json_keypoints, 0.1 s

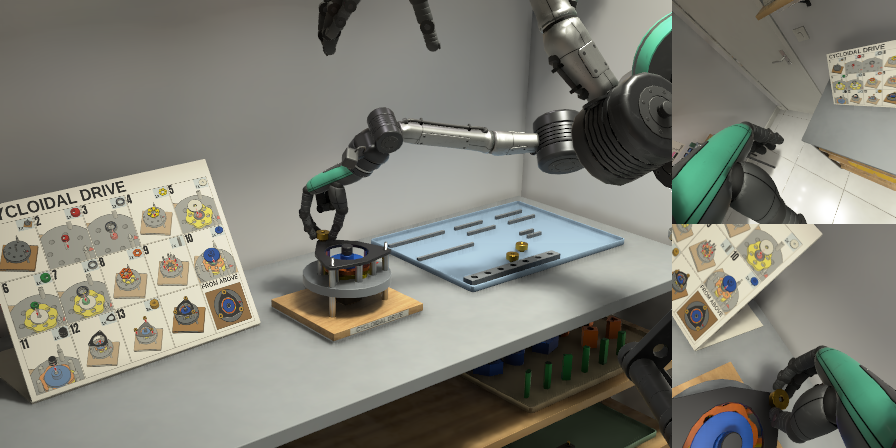R 598 -371 931, 1 1 -100, 89 -45 1, 17, tips 15 31 124, 25 64 125, 6 63 125, -10 40 59, -21 39 54. L 540 188 1366, 0 1 -100, -100 0 0, 96, tips 15 12 123, 21 -106 124, 4 -106 125, -13 -107 122, -28 -104 102. Base. Camera 624 1385 1572, -2 -94 -34, -100 3 0
{"right": {"points": [596.6, -371.7, 1050.7, 581.6, -362.7, 930.5, 614.8, -379.4, 930.9], "thumb": [14.7, 31.3, 124.1], "index": [24.6, 63.8, 125.3], "middle": [5.9, 63.1, 125.1], "ring": [-9.6, 39.6, 59.1], "little": [-20.8, 39.1, 53.6]}, "left": {"points": [540.4, 187.0, 1485.5, 482.3, 187.7, 1365.6, 598.3, 187.7, 1365.4], "thumb": [15.1, 12.0, 123.1], "index": [21.1, -105.7, 124.2], "middle": [4.0, -106.2, 125.3], "ring": [-12.5, -106.9, 121.5], "little": [-28.1, -104.4, 102.2]}, "base": [0.0, 0.0, 0.000]}

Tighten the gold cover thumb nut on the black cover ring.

{"right": {"points": [597.5, -370.2, 1050.3, 591.7, -361.3, 930.2, 605.5, -379.4, 930.4], "thumb": [16.8, 47.4, 119.4], "index": [22.4, 54.6, 122.4], "middle": [5.7, 56.5, 122.1], "ring": [-9.6, 40.2, 57.4], "little": [-20.5, 39.1, 53.0]}, "left": {"points": [540.3, 187.2, 1485.5, 482.2, 187.8, 1365.6, 598.2, 187.8, 1365.5]}}
